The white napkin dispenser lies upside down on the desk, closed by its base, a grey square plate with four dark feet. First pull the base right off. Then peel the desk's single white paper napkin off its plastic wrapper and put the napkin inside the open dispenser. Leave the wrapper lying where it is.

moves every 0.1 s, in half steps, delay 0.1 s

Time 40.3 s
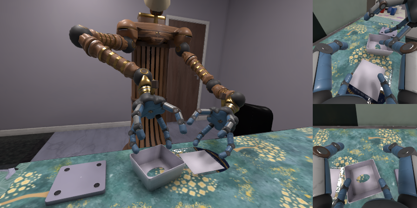C514 R506558357524564427419554522151t500410679i581500679m500581679r419500679e407467449 L553566377437546438427437526142t500587679i575500679m500425679r426500679e611529525

R585506515t500509500i489500500m500488500r511500500 L545506509511492487500t500490500i488500500m500512500r512500500e525474497
R583506515498500500500t500510500i489500500m500488500r511500500 L543510509507494491500t500490500i488500500m500512500r512500500e518480498
R583508515t500510500i488500500m500488500r512500500 L543512509505496494500t500490500i488500500m500512500r512500500
R583514513498500500500t500510500i488500500m500488500r512500500 L539518510t500489500i488500500m500512500r512500500
R581522515t500509500i488500500m500488500r512500500 L539520510t500488500i488500500m500512500r512500500
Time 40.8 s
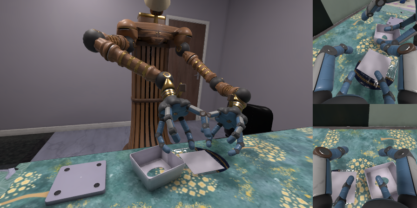C514 R530560360523564427419555521119t500425679i564500679m500563679r436500679e426472446 L566570379444556439421441518109t500571679i558500679m500443679r443500679e616526527

R571532514t500511500i487500500m500487500r513500500 L535522510t500488500i488500500m500512500r512500500
R559540513t500512500i487500500m500487500r513500500 L529520509t500488500i488500500m500512500r512500500
R545538511t500512500i494500500m500494500r506500500 L515512506t500488500i488500500m500512500r512500500
R531532509t500513500i494500500m500494500r506500500 L504502504t500488500i487500500m500512500r512500500
R513516506t500513500 Lt500488500i487500500m500512500r512500500
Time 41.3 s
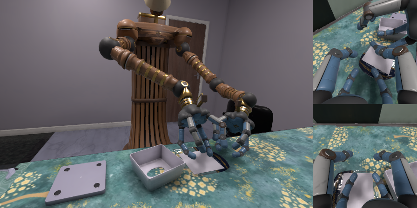C514 R547570363523563426419554521086t500442679i548500679m500548679r452500679e442481446 L573575381444556439421441518072t500552679i540500679m500460679r461500679e616528529

R502504504t500503499i494500499m500494499r506500499 Lt500488500i487500500m500512500r513500500
R498498502t500508497i485500495m500486495r515500495 L498496502t500487500i494500500m500511500r506500500
Rt500502499i499500499m500499499r501500499 Lt500487500i494500500m500506500r506500500
Rt500508499i494500498m500494498r506500498 Lt500487500i496500500m500504500r504500500
Rt500510498i491500497m500491497r509500497 Lt500498499i495500498m500505498r505500498
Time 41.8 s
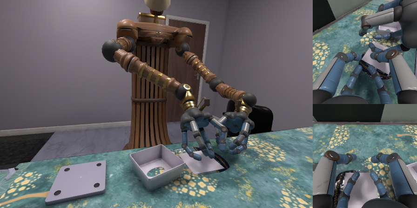C514 R548572363523563426419555521065t500454678i539500677m500539677r461500677e442482447 L573575381444556439421441518038t500532679i527500680m500475679r473500679e616528529

R496498500t500501501i505500502m500506502r494500502 L498498502t500493496i485500493m500514493r515500493
L496498500t500496500i499500500m500501500r501500500
Ri511500503r489500503 Lt500494499i494500498m500505498r505500498
R498498502 Lt500491496i490500494m500510494r510500494
Lt500500501i505500502m500495502r495500502
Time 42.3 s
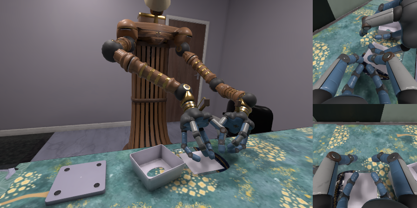C514 R548572363523563426419555521069t500456679i544500679m500544679r456500679e442482447 L573575380444556439421441518022t500523678i518500677m500482676r482500677e616527528

hold
R498504502 L496502502r490500505
R500516502 L490512499
R500526502 L488522497500502500500
R500532502 L490528497
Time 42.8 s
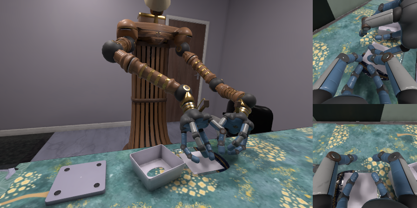C514 R548574363523563426419555521070t500456679i545500679m500545679r455500679e443484447 L572577380444556439421441518028t500524679i524500679m500477679r477500678e614528527

R500530502498502500500 L490526499
R500524504 L494522501
R500520504 L498518504e491498489
R500514502 L498514504
R500508502 L498508502
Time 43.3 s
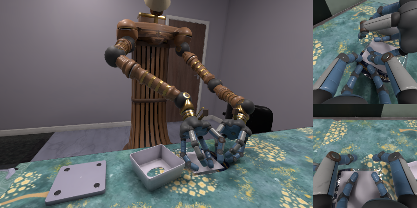C514 R548582363523563426419555521070t500456679i545500679m500545679r455500679e445489448 L570584379444556439421441519028t500524679i524500679m500476679r477500679e612529526

L498502502
R498502502
hold
Rm498502501r498501501
hold
Rr498502501
Rm497502501
Rr497502501
R496504502500500500500t500505500i495500500m498496500r504501500
R492506501m499495500 L500500502r499500501
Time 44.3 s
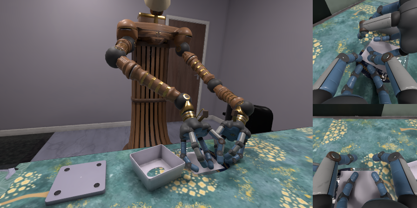C514 R548583363523563426419555521067t500457679i544500679m501543679r457499679e445489449 L570585379444556439421441519028t500524679i524500679m500477679r477500679e611529526

R490508503t500505500r504501500 L500502502m500499501
R490508503t500505500i495500500m499496500r504501500
R490508503t500505500i495500500m499497501r503502501 Lr499498500
R490508503t500505500m499497501r503502501 Lm500497501
R490506503t500505500i495500500m499497501r503503501
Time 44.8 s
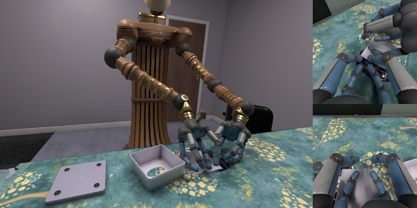C514 R546584363523563426419555522049t500465679i536500679m501533678r465497678e443490449 L571585379444556439421441518027t500524679i524500679m501478679r477501679e611529526

R490508503t500505500i495500500m499497501r504503500 Lm499497501r498498501
R490508503t500505500i495500500m499497501r504503500
R490508503t500505500i495500500m499497501r504503501 Lm499497501r497498501
R490506503t500505500i495500500m499497501r503503501
R490506503t500505500i495500500m499497501r503503501 Lm499496501
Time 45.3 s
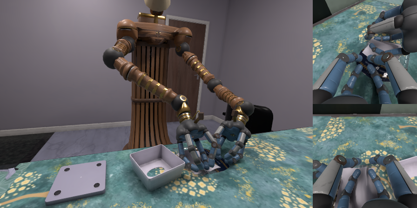C514 R544585364523563426419555522033t500473679i530500679m501526678r472497679e442491449 L571585379444556439421441518027t500524679i524500679m501477679r477501679e611529526

R490508501t500505500i495500500m499496500r504503500 Lr497497501
R490508503t500505500i495500500m499496500r505504500
R490506503t500505500i495500500m499496500r505504500 Lm498496501
R492506501t500505500i495500500m499497501r504504501
R492506501t500505500i495500500m499497501r504503501
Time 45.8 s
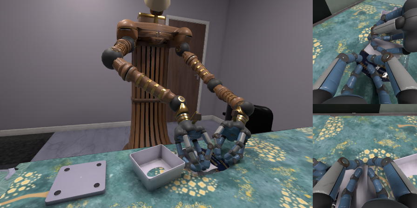C514 R542586364523563426419555522019t500481679i523500679m502519678r480497678e440491449 L570585379444556439421441518028t500524679i524500679m500477678r477500679e611529526

R492506503t500505500i494500500m498497501r504503501 Lr497498501
R492506503t500505500i494500500m499496501r505503500
R492504503t500505500i494500500m498496501r505503500
R492504503t500505500i494500500m499496501r505503501
R492504503t500505499i494500499m499496500r504502500 Lm498496502
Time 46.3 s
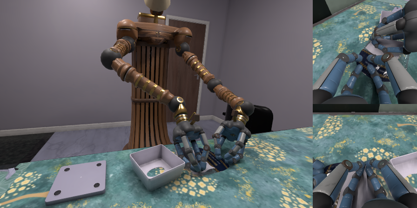C514 R541587365523563426419555521005t500488679i515500680m501511679r487498679e439492449 L570585379444556439421441518028t500524679i524500679m500477678r477500679e611529526

Rt500506499i493500499m499495500r506502500 Lr496498501
R494502501t500507499i492500499m498493501r507503499
R496498500m498492501r508503500
R496492500t500510499i489501499m498491499r510503499
R498484500i488501498m499493498r511503498
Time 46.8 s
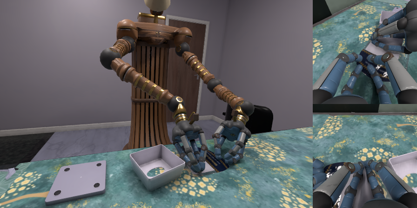C514 R540586365523563426419555521003t500489683i513499683m501511684r487498684e438491449 L570585379444556439421441518029t500524679i524500679m500476679r476500679e611529526

R498476500t500515492i480501490m499479490r522502491 Lr497498502
R500468502t500524484i466500479m499464479r536501479
R500462502t500532479i455500469m498452468r547501469 Lm499497501
R498456502t500531480
R498454502
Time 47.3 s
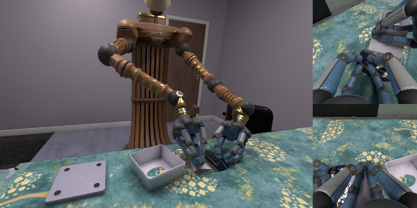C514 R540577365523563426419555521000t500491682i510499684m503511684r490499684e436485447 L571585379444556439421441518029t500524679i524500679m500476679r476500679e611529526

R500462500
hold
Lr498498500
R498498502
hold
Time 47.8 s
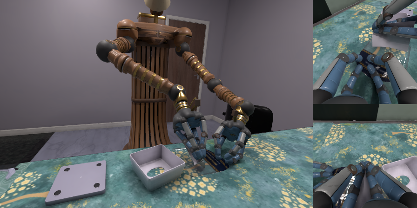C514 R540573365523563426419555521000t500491682i510499684m503511684r490499684e435482447 L571585379444556439421441518028t500524679i524500679m500476679r476500679e611529526

hold
hold
hold
hold
hold
Lm499498501
hold
hold
hold
hold
hold
hold
Lr497498502
hold
hold
Lr497498501
hold
hold
hold
hold
hold
hold
Lm498497500r497498500
hold
hold
L498502504
hold
Lm498497502
Lr496499502
hold
hold
hold
hold
Lm499497501
hold
hold
hold
hold
hold
Lr497498502
hold
hold
Lm498498501r498498501
hold
Lr498498500
hold
hold
hold
hold
hold
hold
hold
Lm498498500
hold
hold
hold
hold
hold
Lm498497501
hold
hold
hold
Lm498497502
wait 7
Lm497498500
Lr497498501
hold
hold
R500482500 L498484504
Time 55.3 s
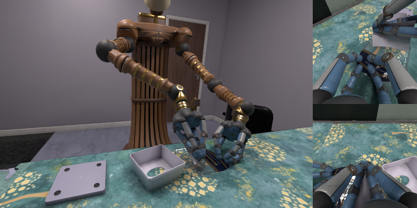C514 R540573365523563426419555521000t500491682i510499684m503511684r490499684e435482447 L571585379444556439421441519028t500524679i524500679m500476679r476500679e611529526

R500464500 L499466506
R500452502 L503448512m501500500r500501500
R500446504 L507438525t500503500i503500500m502498500r499502500e530490517
R494438499 L513438544t500508500i509500500m502493500r493502499e540496535
R486438496 L519442562t500513500i514500500m501488500r488501499
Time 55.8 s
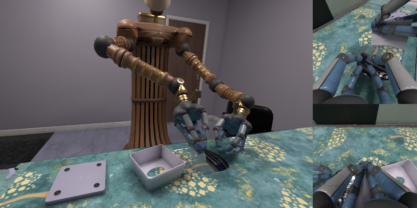C514 R540562365523563426419555521000t500491682i510499684m503511684r490499684e432474445 L572574383444556439421441518032t500526679i525500679m499474679r474500679e619528532

R466446484502496500500 L524448575t500516500i517500500m501484500r483500500
R443460472502494500500 L525454581t500518500i518500500m501482500r482500500
R424478463502492500500 L523462579t500518500i519500500m500481500r481500500e529512562
R414494458504490500500 L520464571t500517500i519500500m500481500r482500500
R408502456504490500500 L517470562i513500500r487500500
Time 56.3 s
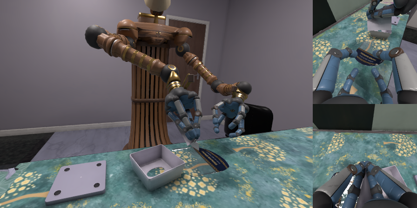C514 R526551358526564428418554518000t500491682i510499684m503511684r490499684e417464446 L579561403445556438421442518081t500551679i550500679m500451679r450500679e628533552

R412508456502490500500 L514476552
R429530466502492500500 L512480540
R452554479 L509486529
R477568491 L504494515
R492566501 L502498504
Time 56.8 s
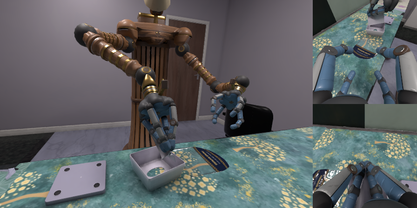C514 R508560348530566431416553514000t500491682i510499684m503511684r490499684e409468449 L582556414444556439421441518099t500559679i560500679m500440679r440500679e630535560

R497562506
R497554508
R495546509
R495538509
R495530509
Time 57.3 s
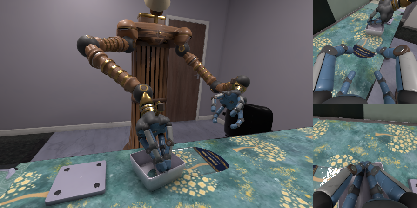C514 R507575349530565431417553514000t500491682i510499684m503511684r490499684e410480450 L582556414444556439421441519100t500559679i560500679m500440679r440500679e630535560

R495536511t500529482i459501473m497458473r542501473
R495534509t500518488i476501486m497470482r529502483
R495530509t500497495i498502492m497499495r502502493
R497524512506498505500t500484496i517502497m497512494r482503495
R496518514t500483497i522503497m497523497r478503495
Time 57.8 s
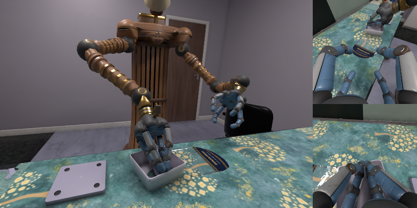C514 R506576350531563429418555513007t500484682i510497681m503510682r489497682e408483451 L582556415444556439421441519100t500559679i560500679m500440679r440500679e630535560

R499504512t500484498i522503501m497526498r475503496
R499490508t500491497i511501500m499516500r487501500 L500496504
R499480508t500496498i503500499m500505500r497500501
R497476508t500502500m500498500
R495470508t500504501r503500501
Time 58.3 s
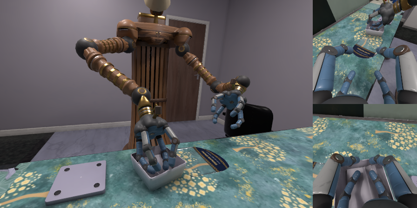C514 R506576352531565431416553513048t500465678i531500679m500533679r467500678e407479451 L582556414444556439421441518100t500559679i560500679m500440679r440500679e630535560

R493462507
R493446511e488468499 L500498502
R488434519t500497500i504500500m500503500r497500500
R474430539t500491500i509500500m500509500r491500500
R463430558t500486500i514500500m500514500r486500500
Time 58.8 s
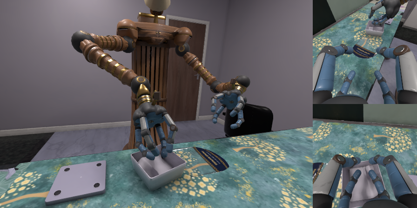C514 R503562355530565430416553513045t500467679i532500679m500532679r468500679e399468452 L582556414444556439421441519100t500559679i560500679m500440679r440500679e630535560

R452438569498500498500t500484500i517500500m500518500r483500500
R449446575t500483500i519500500m500519500r481500500 L498498502
R452454571498500498500t500485500i517500500m500517500r483500500
R459460564498500500500
R466466553498500500500
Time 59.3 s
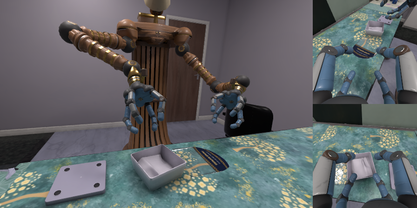C514 R490547374531563429417555512094t500443679i556500679m500556679r444500679e379458462 L582556414444556439421441519100t500559679i560500679m500440679r440500679e630535560

R476474540e470490521
R486486521
R495496508
hold
R502498502
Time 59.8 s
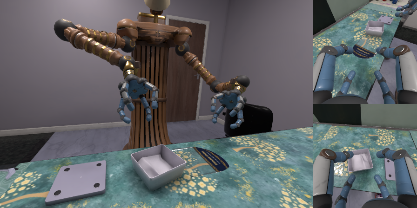C514 R486543381531563429417555512100t500440679i560500679m500560679r440500679e374456465 L582556414444556439421441519100t500559679i560500679m500440679r440500679e630534560

hold
hold
R502498504 L502498504
hold
R502498502
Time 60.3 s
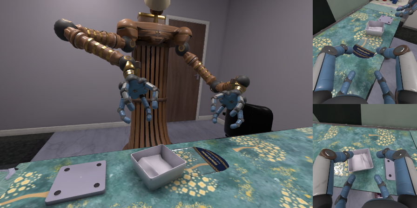C514 R486542381531563429417555512100t500440679i560500679m500560679r440500679e374456465 L582556415444556439421441519100t500559679i560500679m500440679r440500679e630535560

hold
hold
hold
hold
hold
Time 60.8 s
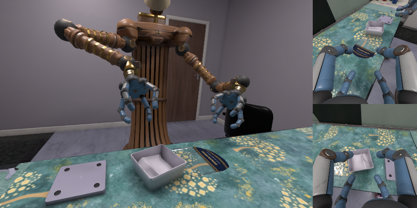C514 R486542381531563429417555512100t500440679i560500679m500560679r440500679e374456465 L582556415444556439421441519100t500559679i560500679m500440679r440500679e630535560

hold
hold
hold
hold
hold
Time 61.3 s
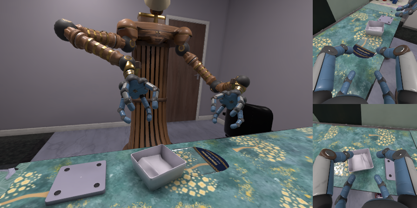C514 R486542381531563429417555512100t500440679i560500679m500560679r440500679e374456465 L582556415444556439421441519100t500559679i560500679m500440679r440500679e630535560

done
